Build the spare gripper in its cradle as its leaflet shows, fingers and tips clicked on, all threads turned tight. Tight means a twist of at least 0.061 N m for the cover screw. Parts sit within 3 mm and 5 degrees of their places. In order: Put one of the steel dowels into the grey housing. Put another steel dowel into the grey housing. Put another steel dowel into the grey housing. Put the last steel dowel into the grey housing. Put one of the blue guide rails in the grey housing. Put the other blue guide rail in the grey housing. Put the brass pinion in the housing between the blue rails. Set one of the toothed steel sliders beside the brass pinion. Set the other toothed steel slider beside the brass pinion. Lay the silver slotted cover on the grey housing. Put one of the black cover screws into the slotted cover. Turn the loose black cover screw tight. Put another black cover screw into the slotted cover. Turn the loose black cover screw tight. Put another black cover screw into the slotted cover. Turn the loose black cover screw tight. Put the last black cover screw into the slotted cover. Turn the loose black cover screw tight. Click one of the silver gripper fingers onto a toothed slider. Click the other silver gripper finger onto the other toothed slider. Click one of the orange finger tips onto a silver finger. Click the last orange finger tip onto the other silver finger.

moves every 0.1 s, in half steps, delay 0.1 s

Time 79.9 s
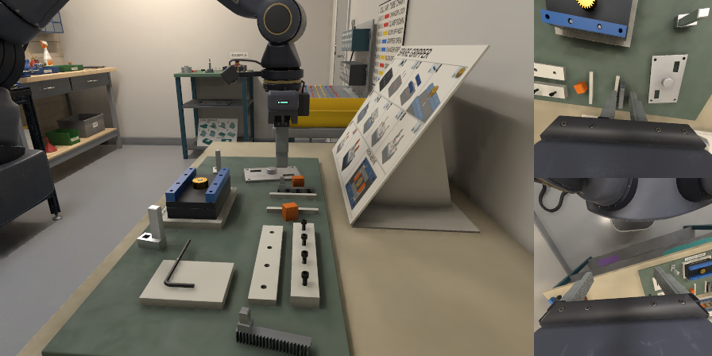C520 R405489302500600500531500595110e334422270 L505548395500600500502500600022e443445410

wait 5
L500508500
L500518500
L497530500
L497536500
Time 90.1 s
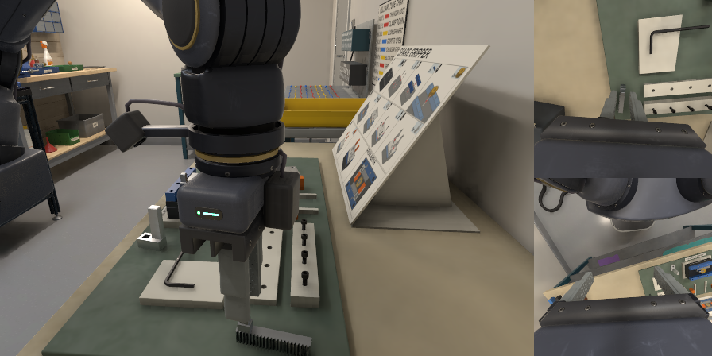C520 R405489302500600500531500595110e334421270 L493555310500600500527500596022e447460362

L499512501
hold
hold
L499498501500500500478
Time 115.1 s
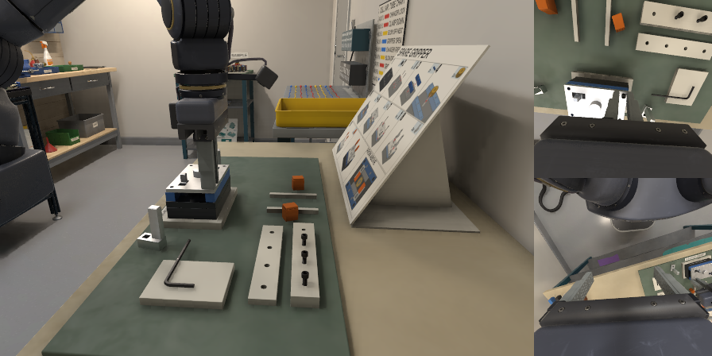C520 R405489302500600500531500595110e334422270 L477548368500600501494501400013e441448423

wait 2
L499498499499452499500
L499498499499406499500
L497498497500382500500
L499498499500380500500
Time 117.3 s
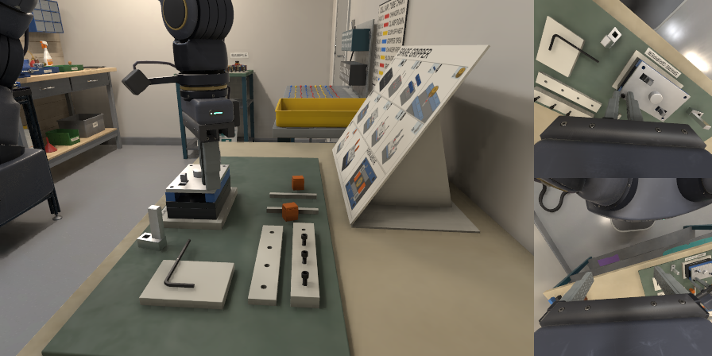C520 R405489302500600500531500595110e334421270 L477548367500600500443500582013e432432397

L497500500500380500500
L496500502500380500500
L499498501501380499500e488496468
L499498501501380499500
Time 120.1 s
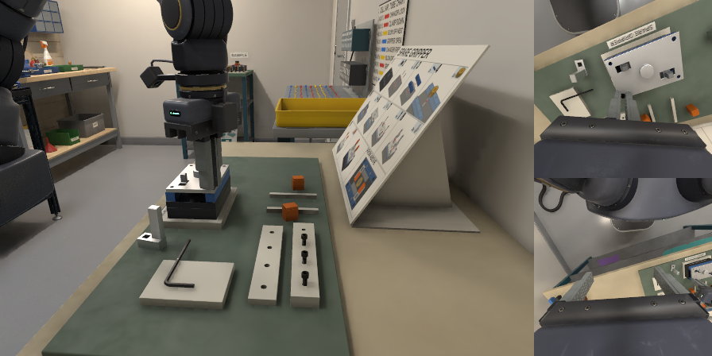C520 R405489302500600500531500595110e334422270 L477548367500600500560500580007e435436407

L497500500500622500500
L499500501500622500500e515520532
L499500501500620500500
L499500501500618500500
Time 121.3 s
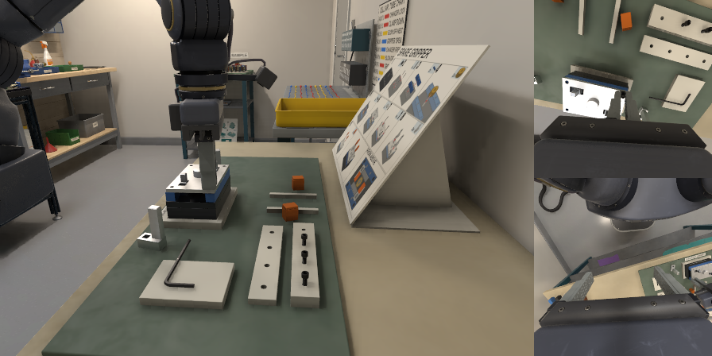C520 R405489302500600500531500595110e334421270 L477548367500600500499500400007e441448423

hold
hold
hold
hold
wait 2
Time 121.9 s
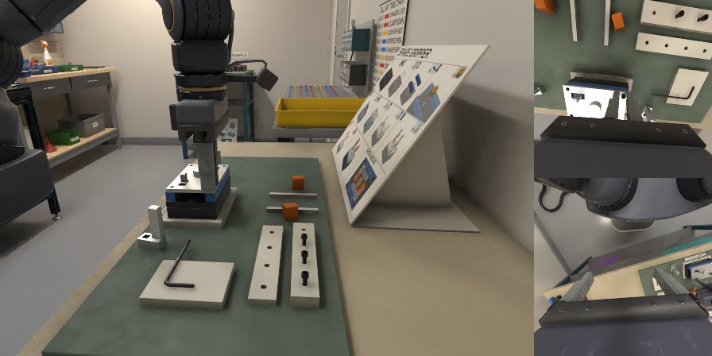C520 R405489302500600500531500595110e334421270 L477548367500600500494500400012e441448424

L499498499501454499500
L499498499501406499500
L499498499500380500500
L497498500500380500500
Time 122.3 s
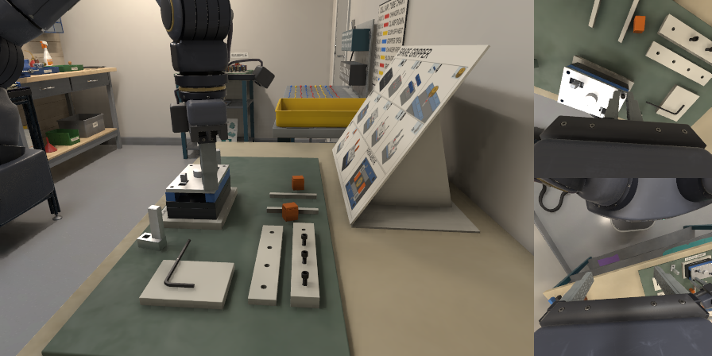C520 R405489302500600500531500595110e334421270 L477548367500600501535500406012e441446421

L500498500500380500500e493484481
L499498499500380500500
L500498500500380500500
L499498501501380499500
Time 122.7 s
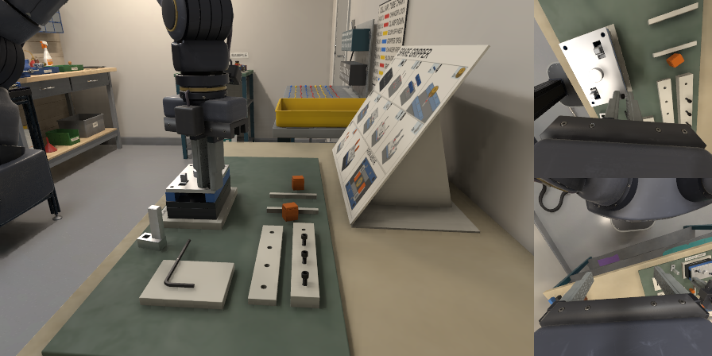C520 R405489302500600500531500595110e334421270 L477548367500600500594500465012e439443417

L499498501501382499500
L497498500500382500500
L499498499500378500500
L500498500500382500500
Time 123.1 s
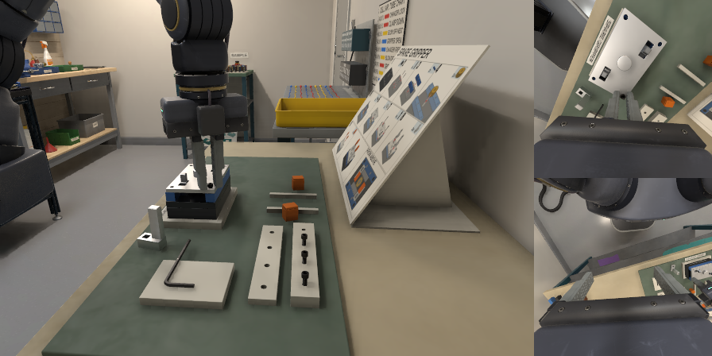C520 R405489302500600500531500595110e334421270 L477548367500600500588500547012e437438411

L499498501500382500500
L499498501500382500500e493490478
L499500501500378500500
L499500501500378500500
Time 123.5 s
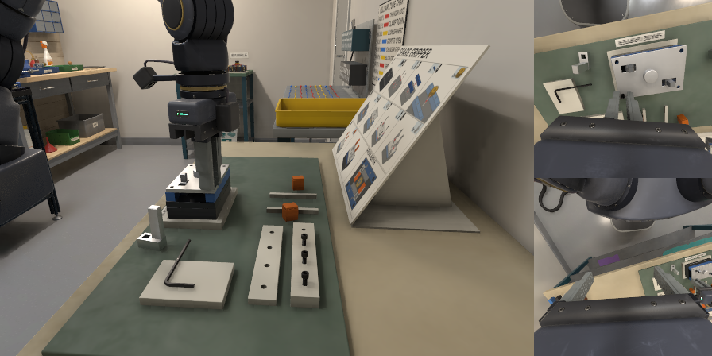C520 R405489302500600500531500595110e334421270 L477548367500600500524500597012e435436405

L499500501501380499500
L497498500501382499500
L497498500500380500500
L497498500499380499500
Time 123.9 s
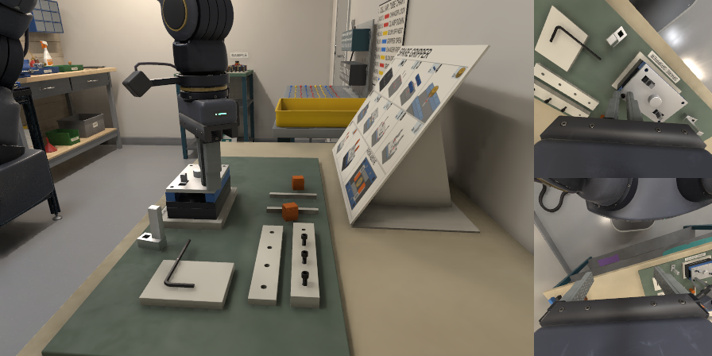C520 R405489302500600500531500595110e334421270 L477548367500600500434499575012e432433397

L499498501499380499500
L496498502500382500500
L497500500500382500500e491496468
L497500500500380500500
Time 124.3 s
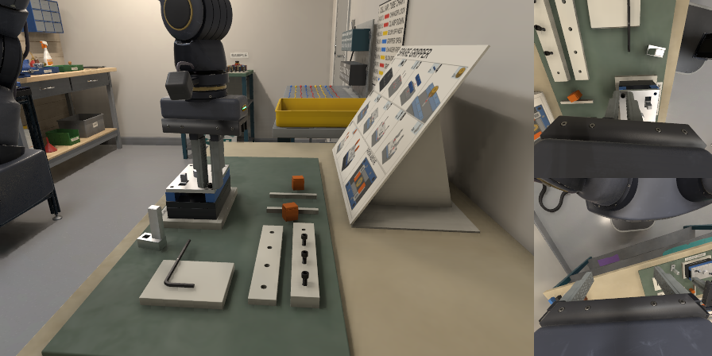C520 R405489302500600500531500595110e334421270 L477548368500600500401500510012e430431392

L499500501500382500500
L497498500500388500488
L497498500500428500500
L497498500500472500500
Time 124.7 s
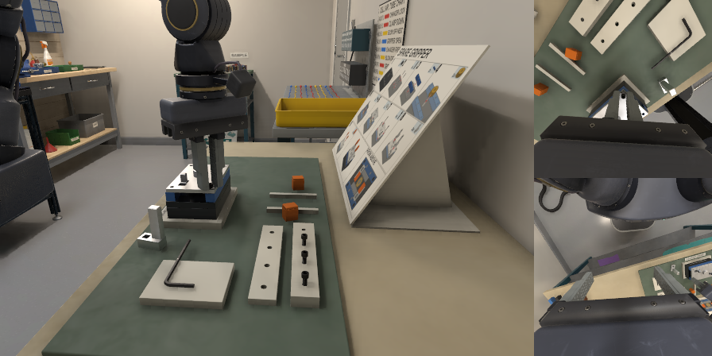C520 R405489302500600500531500595110e334422270 L477548367500600500423500436012e428431384

hold
hold
hold
L499498501501508499500
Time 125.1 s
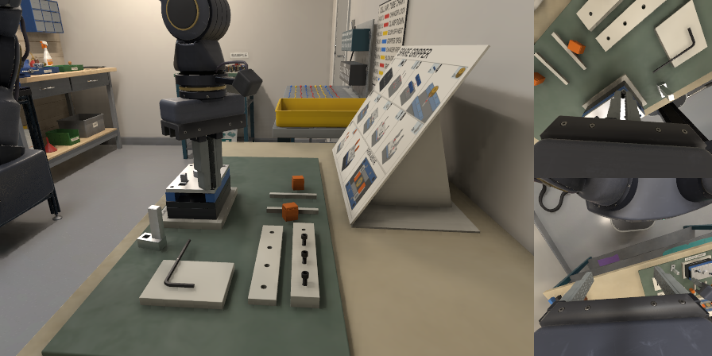C520 R405489302500600500531500595110e334422270 L477548367500600500427500432007e427430383

L499498501501548499500
L499500501500590500500
L499500501500614500500
L499500501500618500500
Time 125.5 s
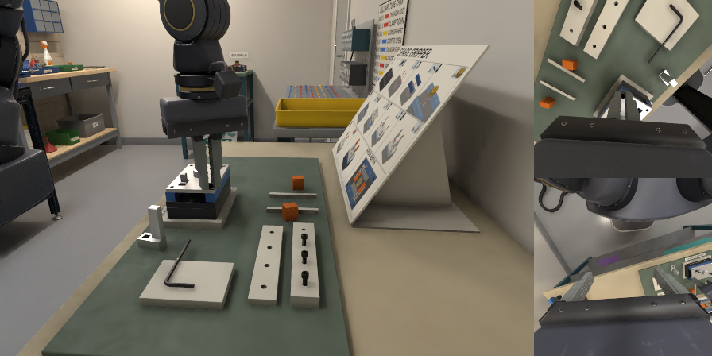C520 R405489302500600500531500595110e334422270 L477548367500600500405500467007e428431386

L499500501500622500500e517508547
L499500501499620501500
L499500501499618501500
L499498501500618500500
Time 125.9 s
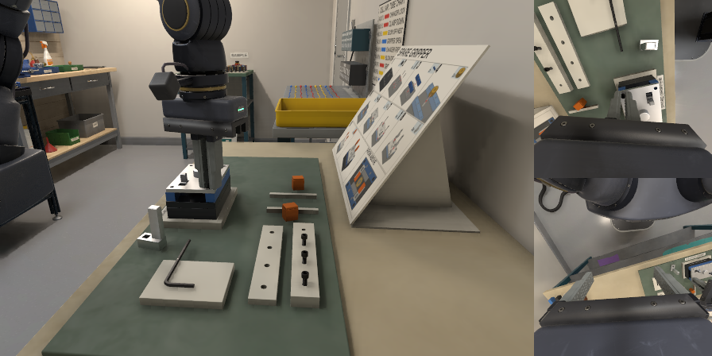C520 R405489302500600500531500595110e334421270 L477548367500600500420500560007e432432397

L499498501500616500500
L499500501500620500500
L497498500500622500500
L497498500500620500500
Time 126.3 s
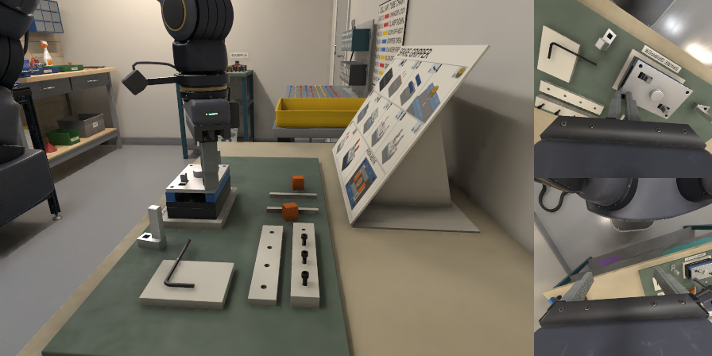C520 R405489302500600500531500595110e334421270 L477548367500600500480500598007e433434401

L497498500500620500500
L497498500500618500500
L497498500501618499500
L497498500501620499500
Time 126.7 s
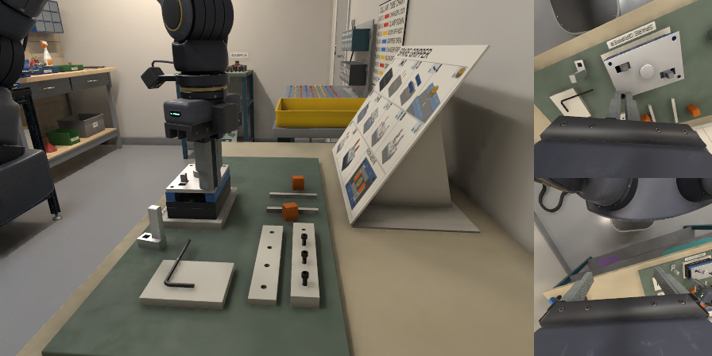C520 R405489302500600500531500595110e334421270 L477548367500600500561500579007e435436407

L497498500500618500500e513520530
L497500500501620501500
L499498501500620500500
L499498501500620500500
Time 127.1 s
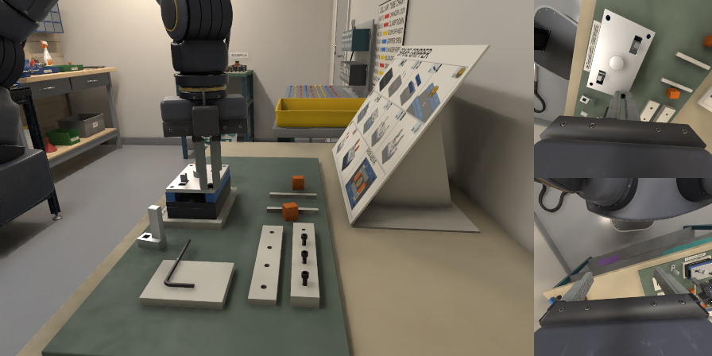C520 R405489302500600500531500595110e334421270 L477548367500600500600500497007e438441414

L499498501500620500500
L499500501500620500500
L499498501500622500500
L499498501500622500500e512524529
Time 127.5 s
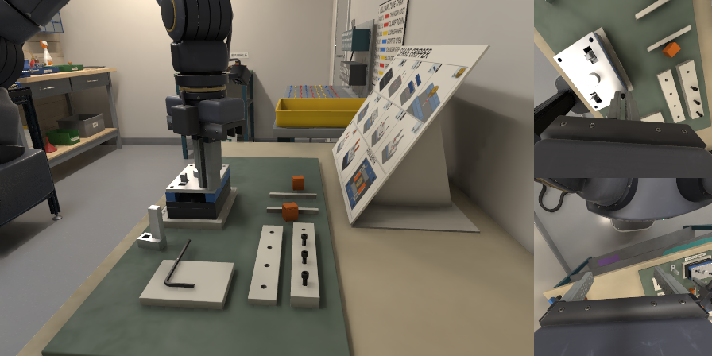C520 R405489302500600500531500595110e334421270 L477548367500600500563500423007e440444419

L499498501500618500500
L499498501499614499510
L499498501499572499505
hold
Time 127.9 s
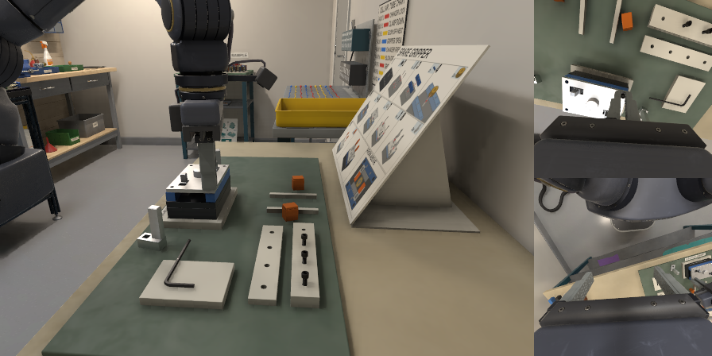C520 R405489302500600500531500595110e334421270 L477548367500600500499500400007e441448423

L499498501500504500500
hold
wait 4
L496500499
hold
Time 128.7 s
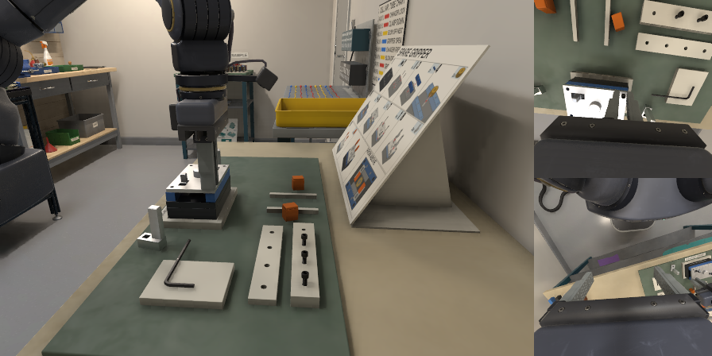C520 R405489302500600500531500595110e334421270 L477548367500600500494500400012e441448424

hold
hold
L499498499500454500500
L499498499500406500500
L499498499500382500500
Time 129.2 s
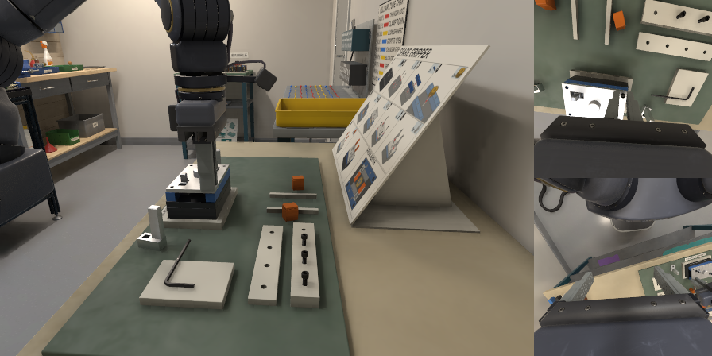C520 R405489302500600500531500595110e334421270 L477548367500600500505500400012e441448423

L500498500500380500500e493482478
L500498500500380500500
L499498499500378500500
L497498500500380500500
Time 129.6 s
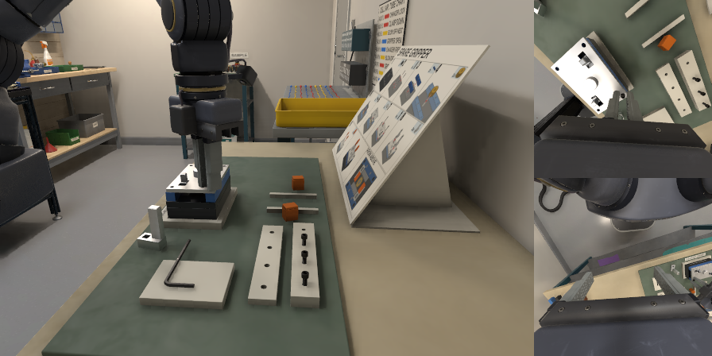C520 R405489302500600500531500595110e334421270 L477548367500600500584500446012e439442417

L499498501500380500500
L499498501501380501500
L499498499500380500500e493488475
L499498499500382500500
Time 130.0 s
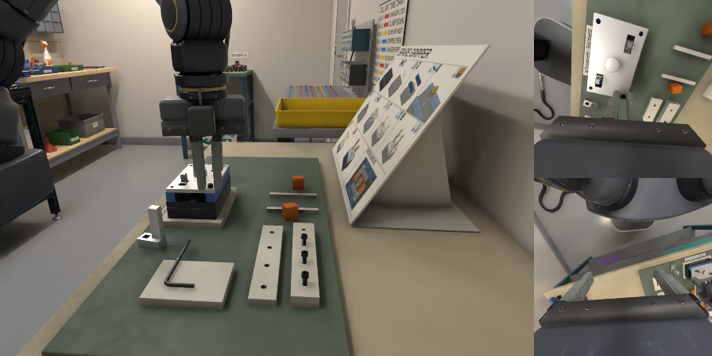C520 R405489302500600500531500595110e334421270 L477548367500600500596500527012e437439411

L499498501500380500500
L499498501500380500500
L499500501500380500500
L499500501500380500500
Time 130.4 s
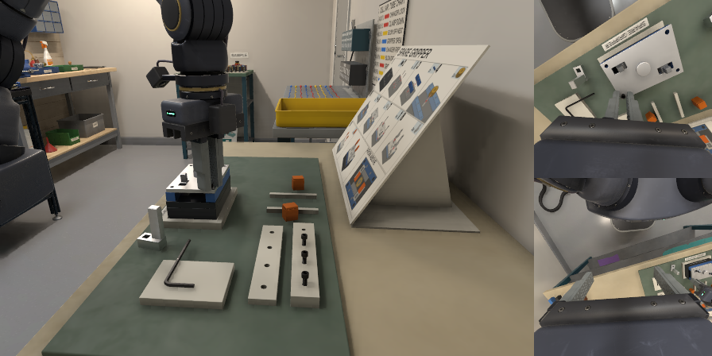C520 R405489302500600500531500595110e334421270 L477548367500600500553500585012e435436407

L499498501500380500500
L499498501500380500500
L497498500500382500500
L497498500500382500500e493492472
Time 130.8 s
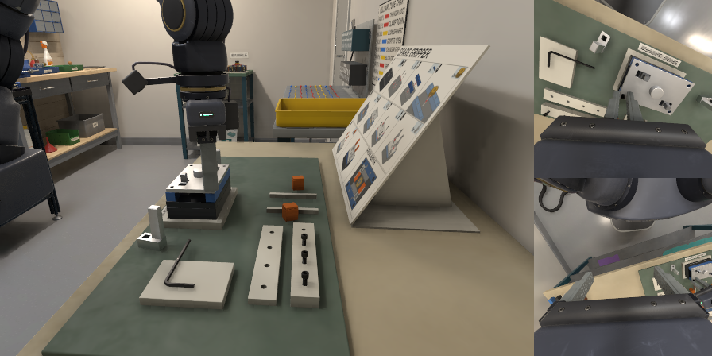C520 R405489302500600500531500595110e334421270 L477548367500600500470500596012e433434401

L497498500500380500500
L499500501500380500500
L497500500500382500500
L497498500500380500500
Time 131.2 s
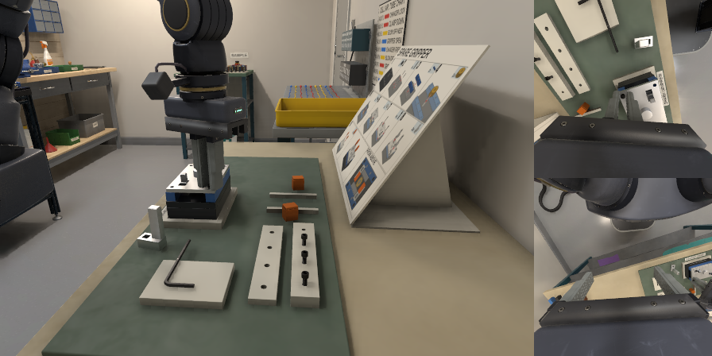C520 R405489302500600500531500595110e334421270 L477548367500600500409500542012e431432394

L497498500500382500500
L497498500500380500500
L497498500501388499488e488498465
L497498500501428499500
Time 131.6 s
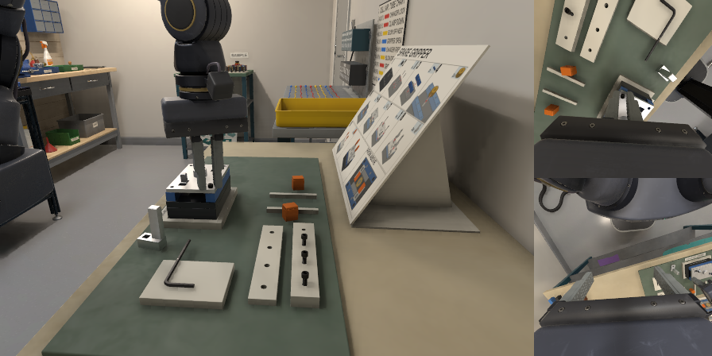C520 R405489302500600500531500595110e334421270 L477548367500600500409500459012e429431386

L499498501500470500500
hold
L497500500
hold
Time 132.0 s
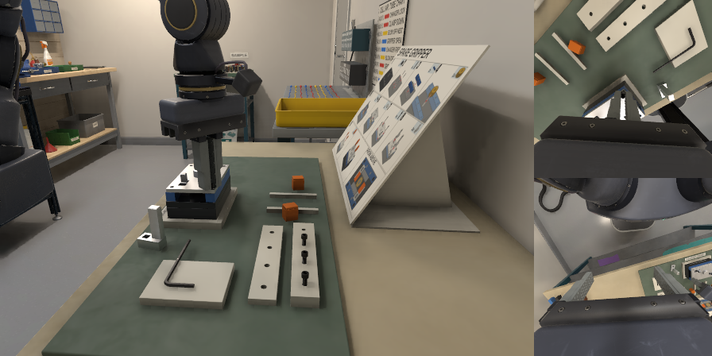C520 R405489302500600500531500595110e334421270 L477548367500600500427500432007e428430384

L497500500500508500500
L497500500500548500500
L497500500500590500500
L497500500500614500500
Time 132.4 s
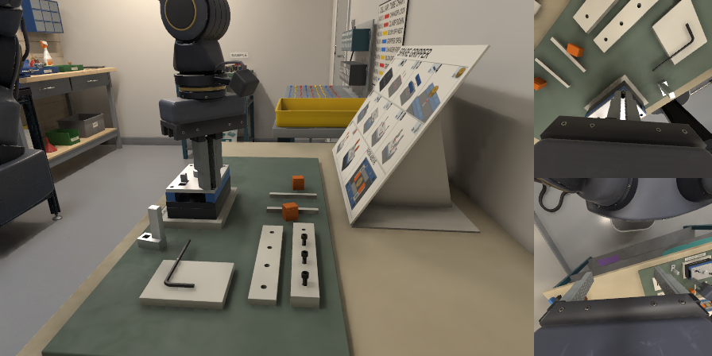C520 R405489302500600500531500595110e334421270 L477548367500600500414500449007e428431386

L497500500500620500500
L497500500499620501500
L497500500499618501500
L497500500500618500500
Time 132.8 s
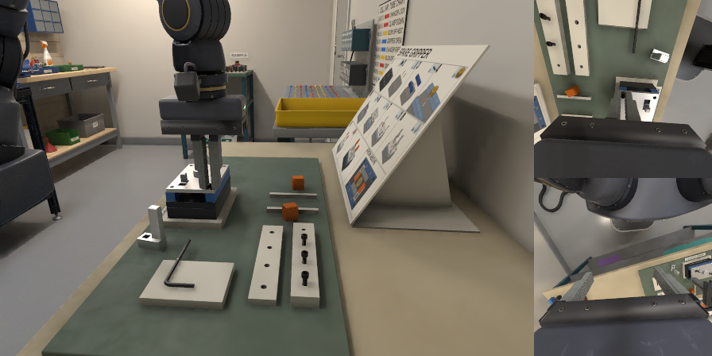C520 R405489302500600500531500595110e334421270 L477548367500600500402500521007e430431392

L497500500500622500500
L497500500501618501500
L497500500501620501500
L497500500500618500500e515516537
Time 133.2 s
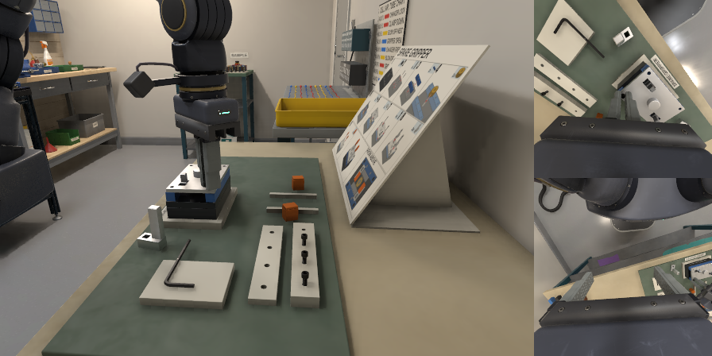C520 R405489302500600500531500595110e334421270 L477548367500600500451500587007e432433399

L497500500499620501500
L497500500499618501500
L497500500500618500500
L497500500500620500500
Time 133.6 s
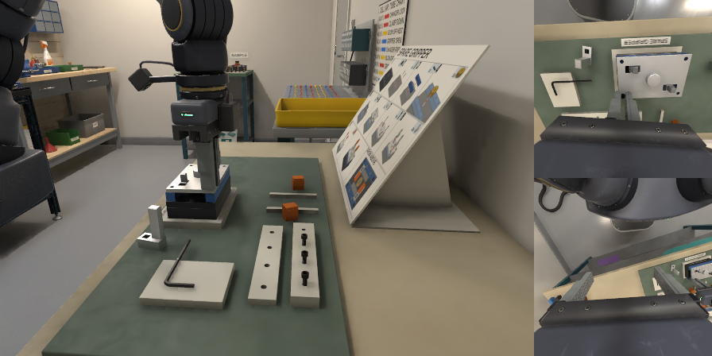C520 R405489302500600500531500595110e334421270 L477548367500600500542500591007e435437408

L497500500500618500500
L497500500500622500500
L497500500500622500500
L497500500500620500500
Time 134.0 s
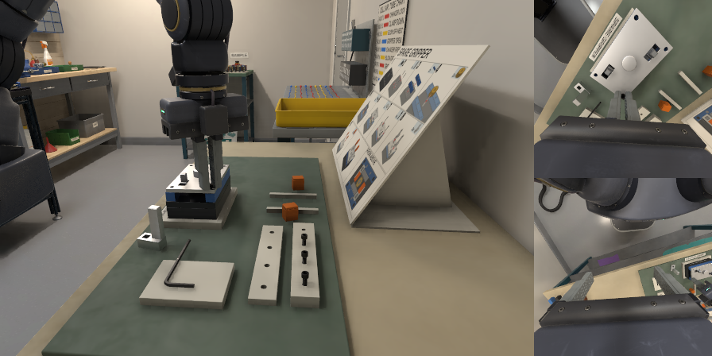C520 R405489302500600500531500595110e334421270 L477548367500600500592500538007e437439412

L497500500500618500500
L497500500500620500500e512522529
L497500500500620500500
L497500500500620500500
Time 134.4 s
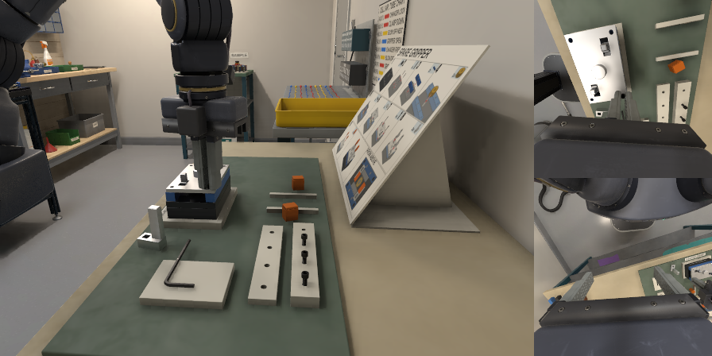C520 R405489302500600500531500595110e334421270 L477548367500600500590500456007e439443417

L497500500500620500500
L497500500500620500500
L497500500500610500510
L497500500500572500505
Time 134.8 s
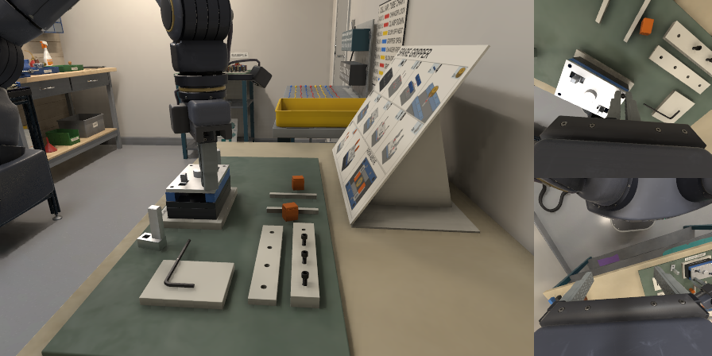C520 R405489302500600500531500595110e334421270 L477548367500600500526500404007e441447422

L497500500500530500500
hold
hold
hold
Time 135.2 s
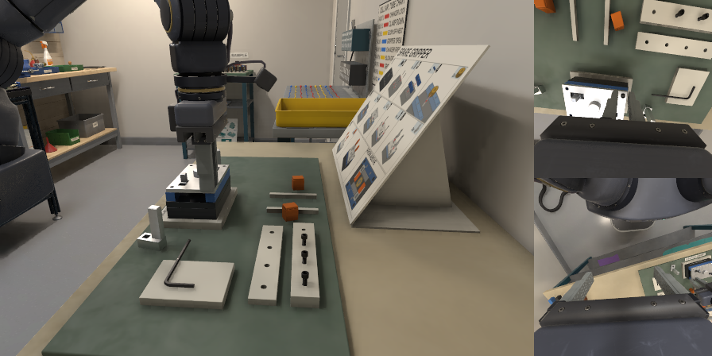C520 R405489302500600500531500595110e334421270 L477548367500600501494501400012e441448423

hold
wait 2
L499498501500454500500e499496499
L499498499499406499500
L499498499499382499500
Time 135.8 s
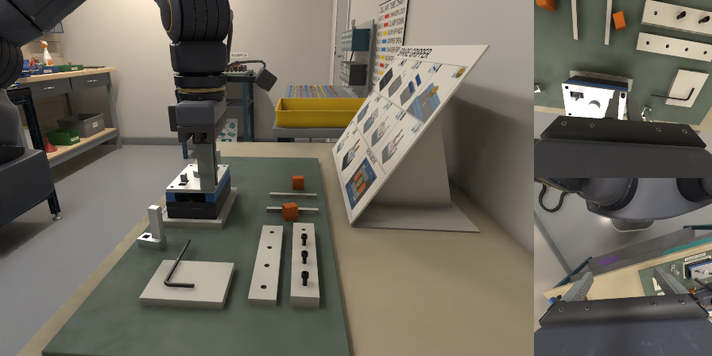C520 R405489302500600500531500595110e334421270 L477548367500600501505501400012e441448423

L499498499500382500500
L499498499500380500500
L499498499500378500500
L497498500500380500500
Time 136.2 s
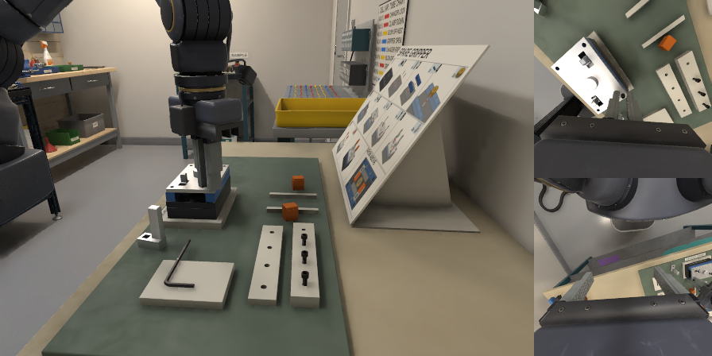C520 R405489302500600500531500595110e334421270 L477548367500600500578500437012e439443418

L499498501500382500500
L499498501500382500500e493488478
L500498500500378500500
L500498500500380500500
